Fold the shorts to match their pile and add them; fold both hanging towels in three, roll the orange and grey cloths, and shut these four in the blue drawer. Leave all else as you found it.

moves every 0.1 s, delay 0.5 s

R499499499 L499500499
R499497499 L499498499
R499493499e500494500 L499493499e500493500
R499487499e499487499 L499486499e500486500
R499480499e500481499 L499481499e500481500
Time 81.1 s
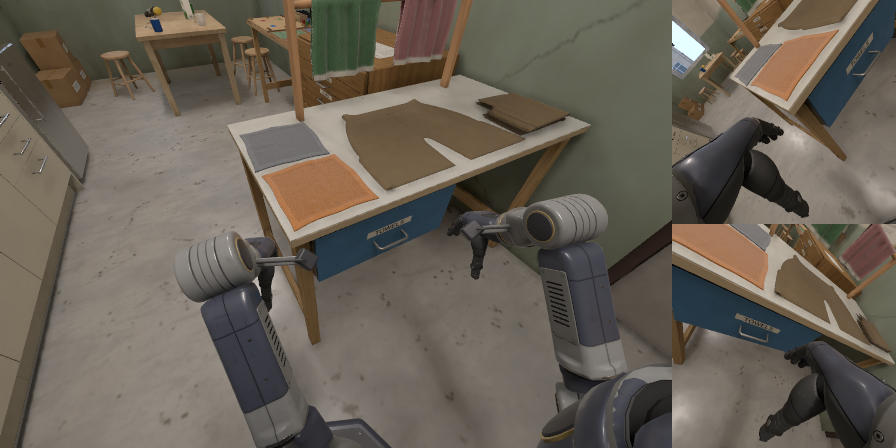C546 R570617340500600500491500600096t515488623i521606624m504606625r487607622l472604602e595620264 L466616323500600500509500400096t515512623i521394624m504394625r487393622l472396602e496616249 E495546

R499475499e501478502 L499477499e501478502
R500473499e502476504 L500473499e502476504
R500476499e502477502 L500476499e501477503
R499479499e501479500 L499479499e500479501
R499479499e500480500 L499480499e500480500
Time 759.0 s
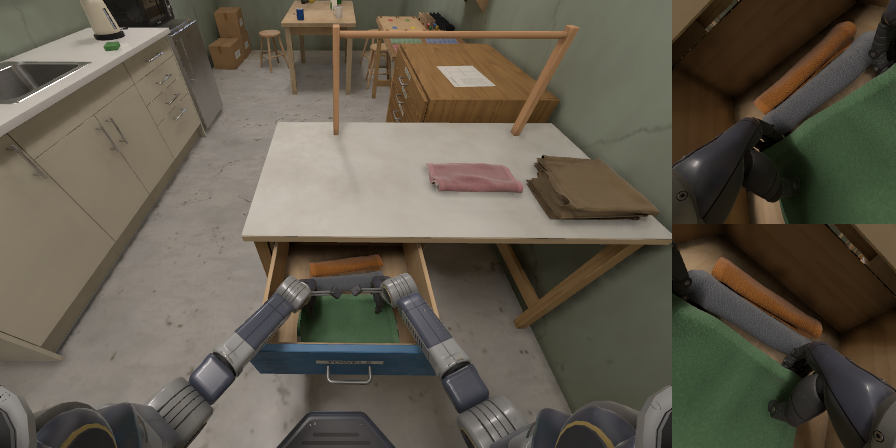C548 R532702344496598482499518598044t515517624i521576625m504576625r487577622l472579609e563634255 L481702343505598482501482402044t515483625i521423625m504424625r487423621l472421609e434632261 E500548

R500493502502501500500 L500493503502499500500
R500491503502501500500 L500492502502500500500
R500491503503500500500 L500491503503500500500
R500491503 L500490503503500500500
R500490502502500500500 L499490503502500500500
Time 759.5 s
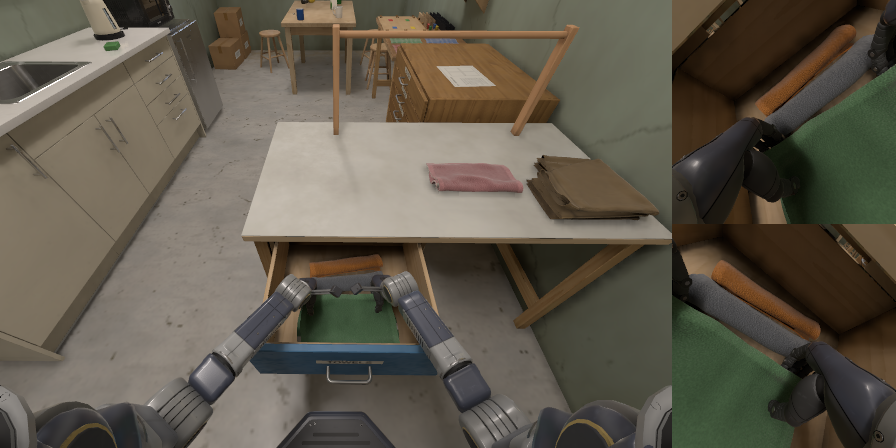C548 R532700345495598483498517599044t515517624i521576625m504576625r487577622l472579609e564633256 L481700344505598484501483401044t515483625i521423625m504424625r487423621l472421609e434632261 E500548

R500490502503500500500 L499491502502500500500
L500494501
R500498500
hold
hold
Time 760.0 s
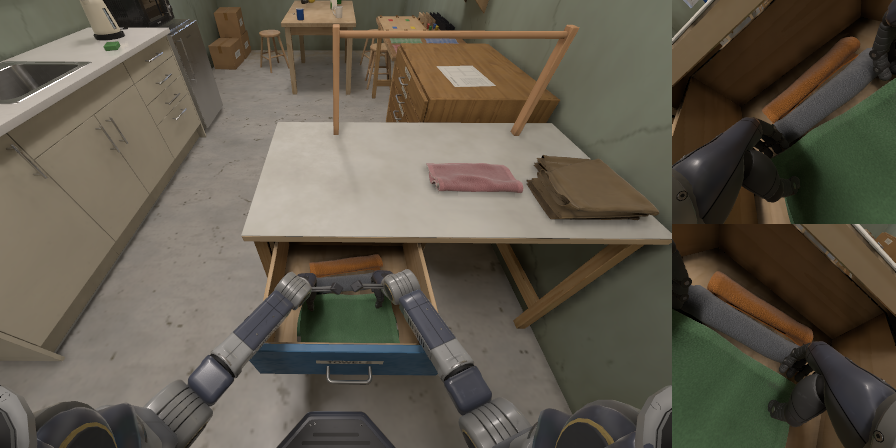C548 R532696347495599487499513599044t515517624i521576625m504576625r487577622l472579609e564634255 L481696346506599488501488401044t515483625i521423625m504424625r487423621l472421609e434632260 E500548

R500491497t500496500i500505500m500505500r500504500l500504500 L500491498t500504500i500496500m500495500r500495500l500496500
R501482495t500494500i500506500m500506500r500506500l500505500 L499481497501501500500t500505500i500495500m500494500r500494500l500495500
R501476494501500500500r500505500 L499476496m500495500
R501474494 L499474496501500501500e497500499
R501472495 L499471497e496499501
R501469497501500501500 L499468498501500500500e496499503
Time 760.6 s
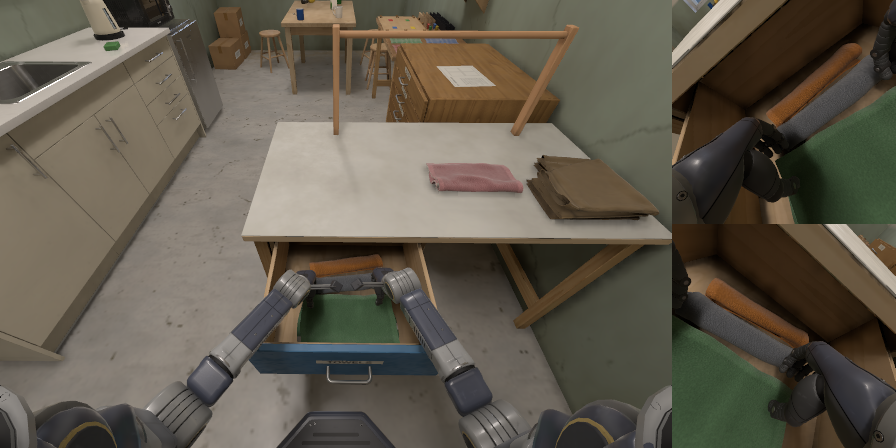C548 R532693348495599489499511599044t515517624i521576625m504576625r487577622l472579609e563634254 L481694346505599489501489401044t515483625i521423625m504424625r487423621l472421609e434632260 E500548

R500467498 L500466499
R500465498 L500465499
R500462500 L500463500
R500461502 L500461502
R499461503 L500460503
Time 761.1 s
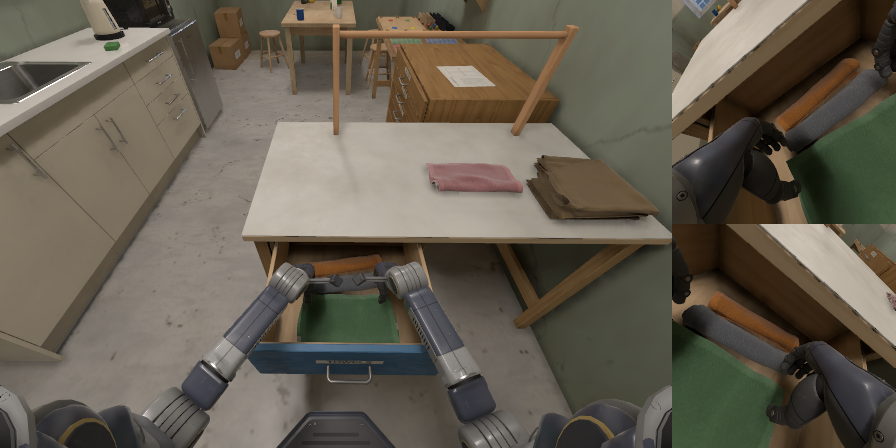C548 R533680346495599490499510600055t515512624i521582625m504582625r487582622l472584609e562635251 L480680345505599491501491400054t515488625i521419625m504418625r487418621l472416609e433633258 E500548

R500462503e513491525 L500461503
R500464504 L500464504
R500466506 L500467506
R499470510499500500500 L500470510499500500500
R500473515498500500500 L499473515498500500500e496481531
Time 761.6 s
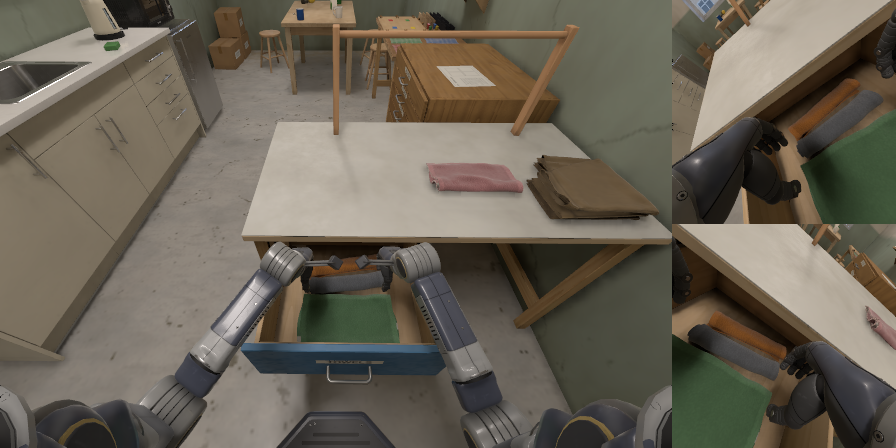C548 R533660346495599491499509600055t515512624i521582625m504582625r487582622l472584609e565633258 L480660345505600491501491400054t515488625i521419625m504418625r487418621l472416609e431630266 E500548

R499475520497500500500 L499476520498500500500e497479532
R499478523 L500478523498500500500
R499481525498500500500 L499480525498500500500
R499482525498500500500 L499482525498500500500
R499485523 L499485523
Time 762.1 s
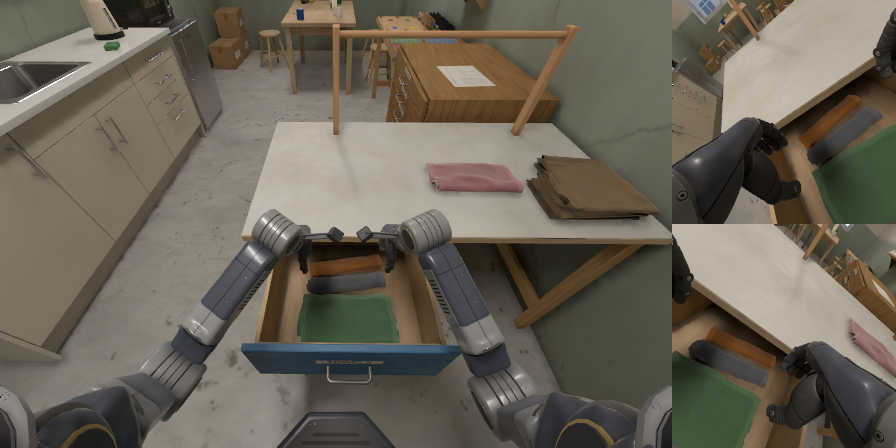C548 R533642350495599490499510600055t515512624i521582625m504582625r487582622l472584609e571626273 L480641350505599490501490400054t515488625i521419625m504418625r487418621l472416609e429623280 E500548

R499488520499500500500 L499488520499500499500
R499493511 L499493511
R500497503
L500500499
hold
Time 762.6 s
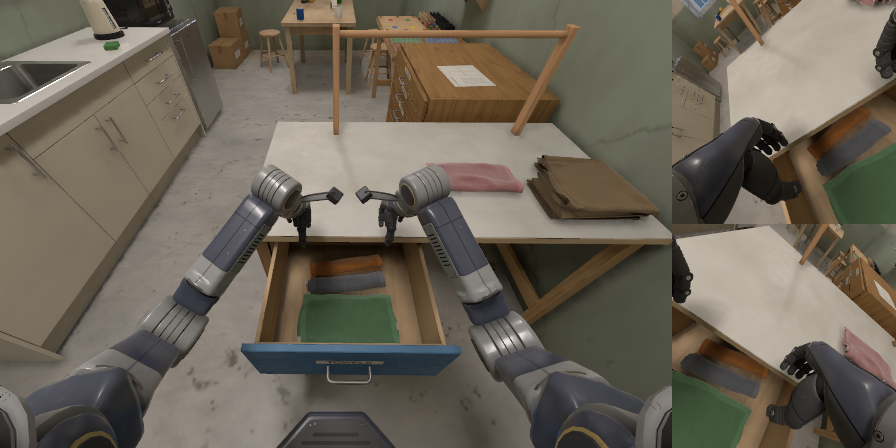C548 R532631363495599485499515599055t515512624i521582625m504582625r487582622l472584609e571615289 L480631363505599486501486401054t515488625i521419625m504418625r487418621l472416609e430612293 E500548

hold
hold
L500499499 B501498500
B504493500
B509485500
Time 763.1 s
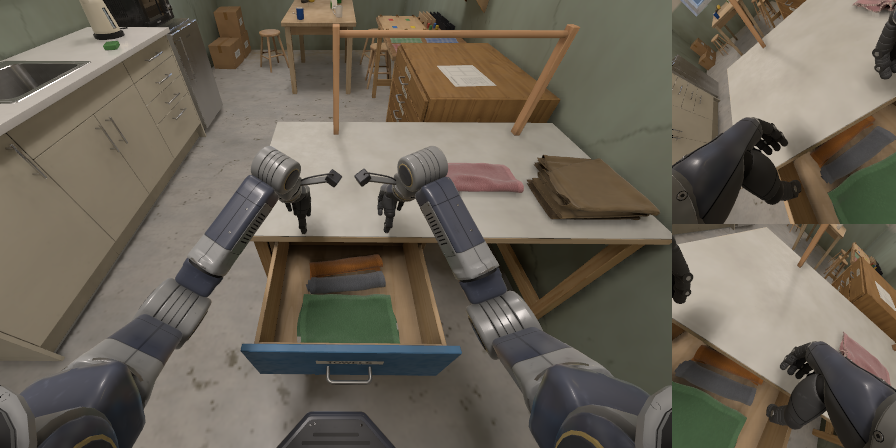C548 R532628367495599485499515599055t515512624i521582625m504582625r487582622l472584609e571613292 L480629367505599485501485401054t515488625i521419625m504418625r487418621l472416609e431610296 E500548

B514477500
L503500501500500501500 B518469500
L503500500 B521462500
B525457500
B528452500
B531448500
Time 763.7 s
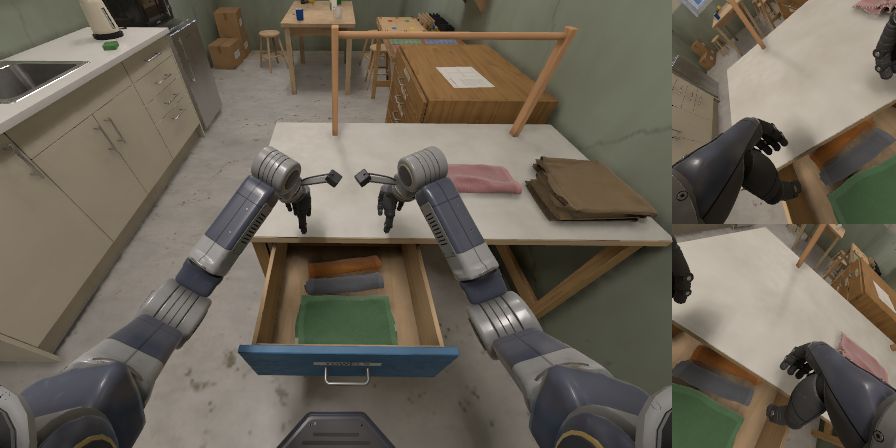C548 R532628368495599485499515599055t515512624i521582625m504582625r487582622l472584609e572613292 L480628367506599485501485401054t515488625i521419625m504418625r487418621l472416609e432610297 E500548

B533444500
B534442500
B534440500
B534440500
B534441500
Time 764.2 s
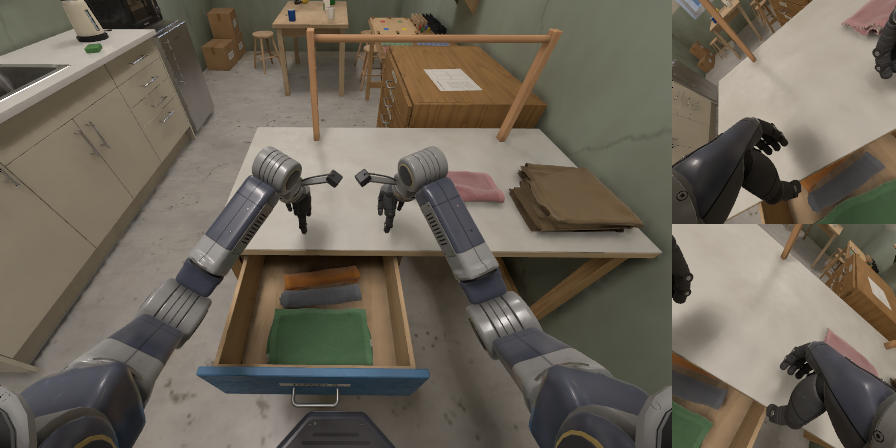C548 R532628368495599485499515599055t515512624i521582625m504582625r487582622l472584609e574613294 L480629367505599485501485401054t515488625i521419625m504418625r487418621l472416609e434610298 E500548

B533443500
B532446500
B529450500
B526455500
B523461500
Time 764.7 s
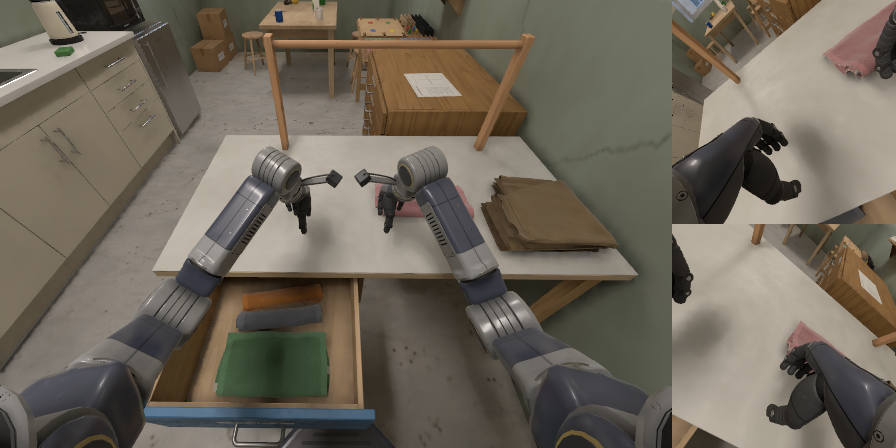C548 R532629367495599485499515599055t515512624i521582625m504582625r487582622l472584609e574613293 L479628367505599485501485401054t515488625i521419625m504418625r487418621l472416609e434610297 E500548

B519467500
B515474500
B511482500
B506490500
B504496500
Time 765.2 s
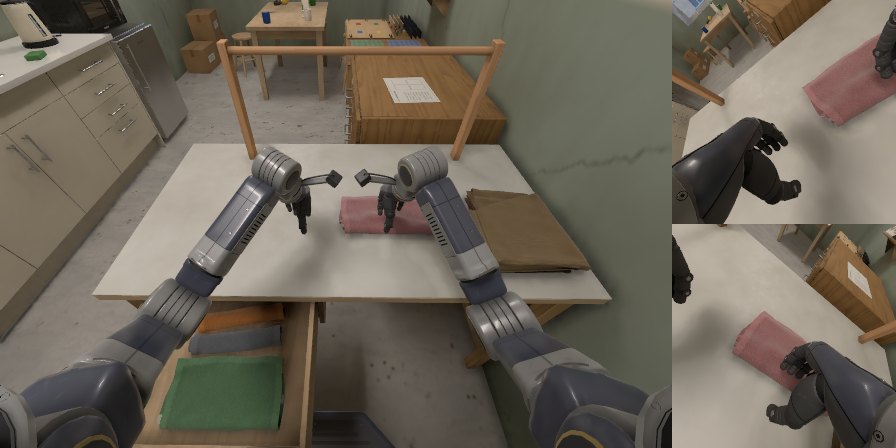C548 R532629367495599485499515599055t515512624i521582625m504582625r487582622l472584609e572613292 L479629367505599485501485401054t515488625i521419625m504418625r487418621l472416609e432610296 E500548

B509495500
B521489500
B533481500
B541476499
B545474499
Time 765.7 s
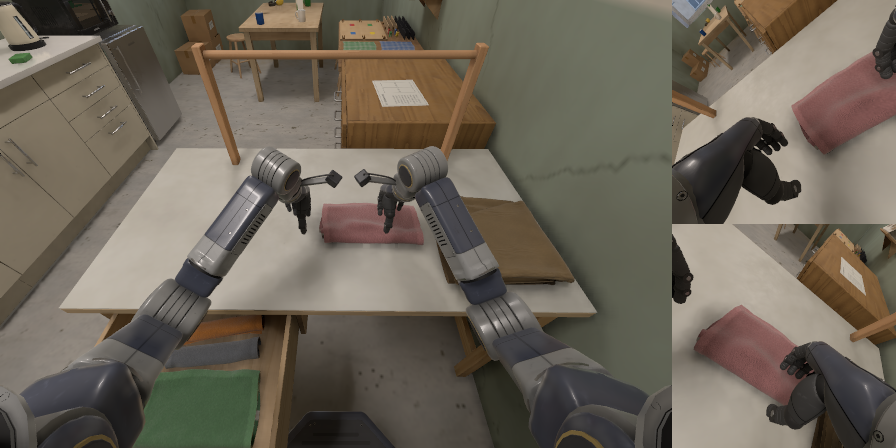C548 R531629367495599485499515599055t515512624i521582625m504582625r487582622l472584609e570613291 L479628367505599485501485401054t515488625i521419625m504418625r487418621l472416609e430610295 E500548

B545475500
B541477500
B533481500
B522488500
B510495500
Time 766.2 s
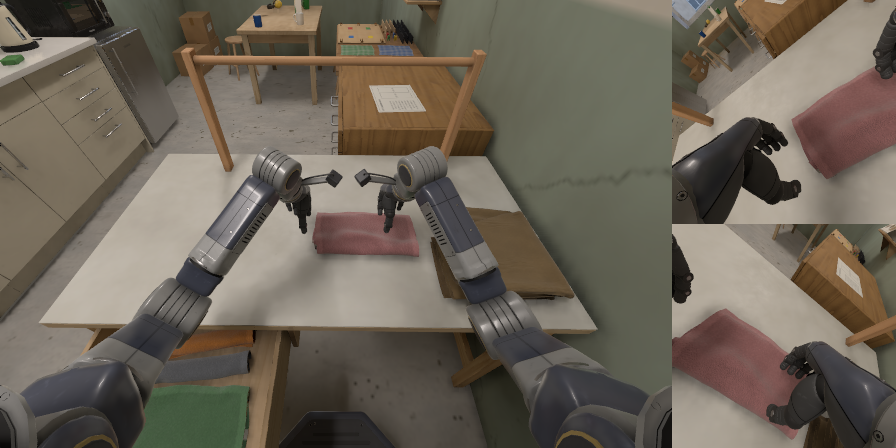C548 R532629368495599485499515599055t515512624i521582625m504582625r487582622l472584609e572613294 L480629367505599485501485401054t515488625i521419625m504418625r487418621l472416609e433610298 E500548

hold
hold
hold
hold
hold
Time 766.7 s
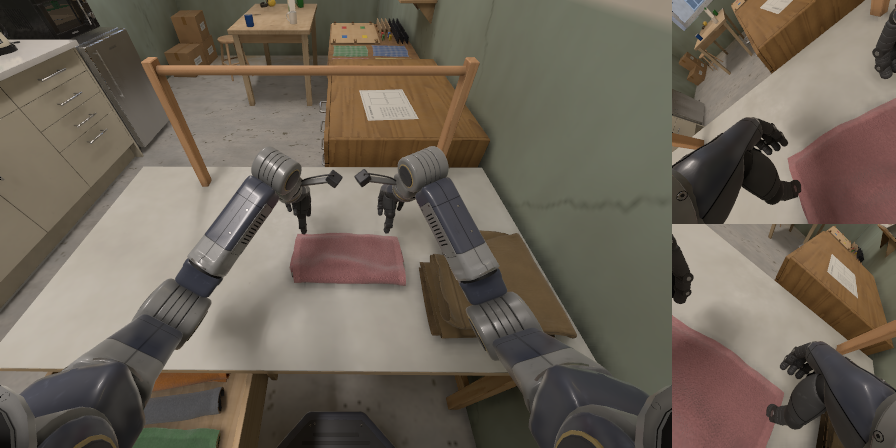C548 R532629367495599484499516599055t515512624i521582625m504582625r487582622l472584609e570613290 L479629366505599485501485401054t515488625i521419625m504418625r487418621l472416609e430610294 E500548

hold
hold
hold
hold
R501503499 L500503500
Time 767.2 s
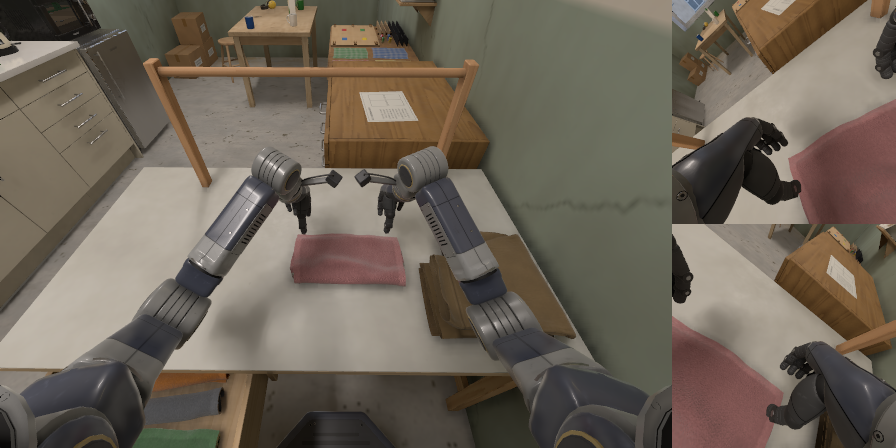C548 R532629368495599485499515599055t515512624i521582625m504582625r487582622l472584609e571613292 L480629367505599485501485401054t515488625i521419625m504418625r487418621l472416609e431610296 E500548

R501506499 L501506501
R501509499 L502509500
R502509499 L502510500
R502510498 L501511500
R502512498 L501512500
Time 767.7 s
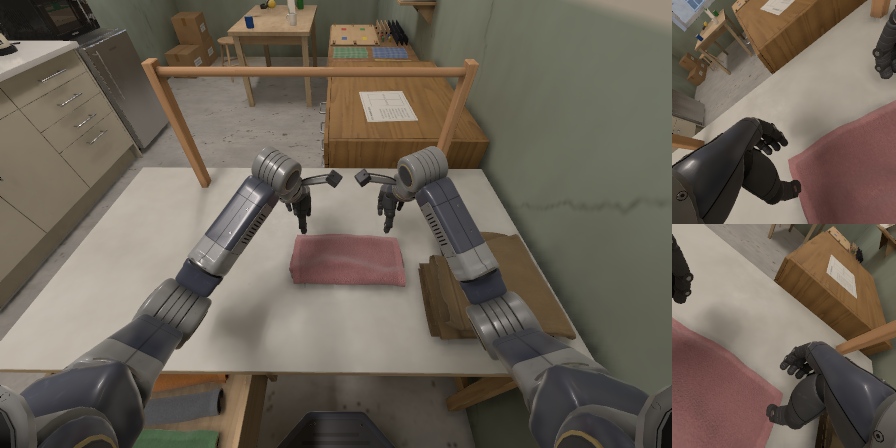C548 R532629368495599485499515599055t515512624i521582625m504582625r487582622l472584609e571613291 L480629367505599485501485401054t515488625i521419625m504418625r487418621l472416609e431610296 E500548

R502513499 L501512501
R502512499 L501512501500499500500
R501513499 L500513500
R500513499500499500500 L500513500
R500512499 L500512500
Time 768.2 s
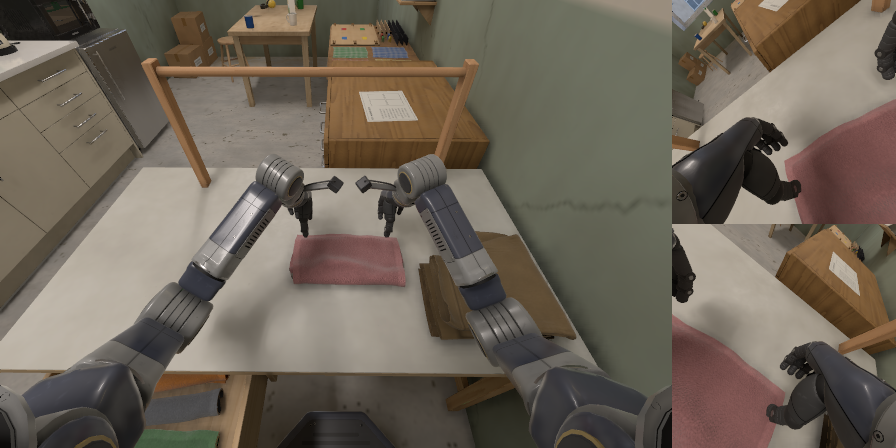C548 R533634367495599485499515599055t515512624i521582625m504582625r487582622l472584609e571616288 L480634368505599485501485401054t515488625i521419625m504418625r487418621l472416609e432612294 E500548

R500512498 L500512500
R500511499 L500512499
R500510499 L500510499
R499509499 L499508499
R499508499 L499507499
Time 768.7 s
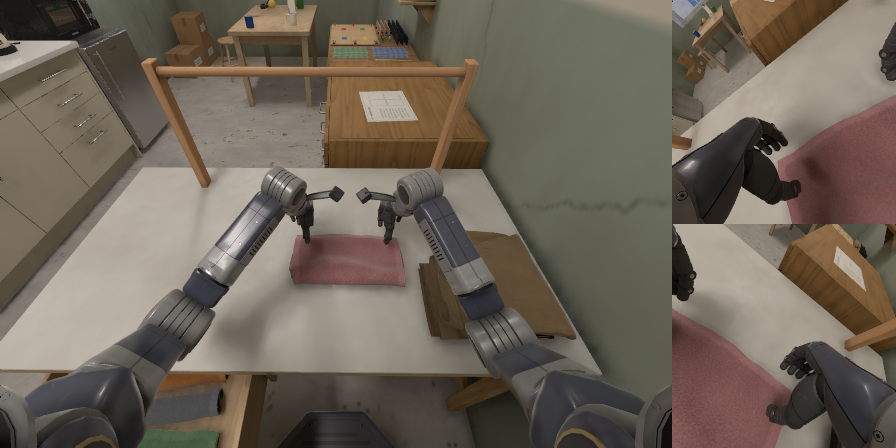C548 R533641367495599484498515599055t515512624i521582625m504582625r487582622l472584609e570618285 L481641369505599485502485401054t515488625i521419625m504418625r487418621l472416609e432614292 E500548

L500504499
R500500499 L500501499499500500500
hold
hold
L500500499
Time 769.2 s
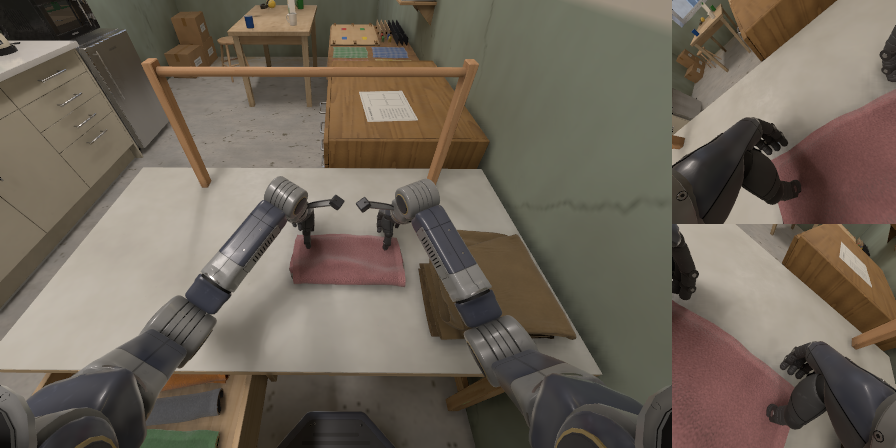C548 R533647367495599484498516599055t515512624i521582625m504582625r487582622l472584609e570620283 L481647369505599485502485401054t515488625i521419625m504418625r487418621l472416609e433616290 E500548

R500500499 L500501499
R500501499 L500503498
L500504498
R500501498 L500504498
R499501498 L500504498
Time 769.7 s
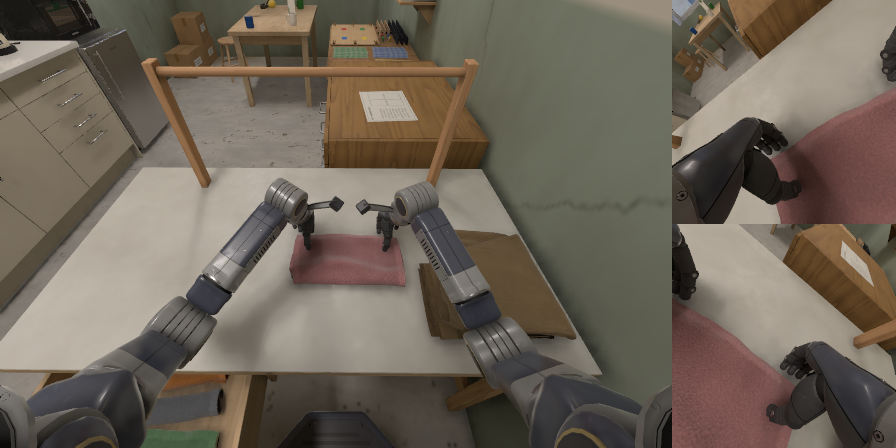C548 R533648367495599485498515599055t515512624i521582625m504582625r487582622l472584609e570620283 L481648369505599484502484401054t515488625i521419625m504418625r487418621l472416609e433616290 E500548

R499501499 L500505498
R500501499
R500502499 Li500499500
hold
Lm500498501
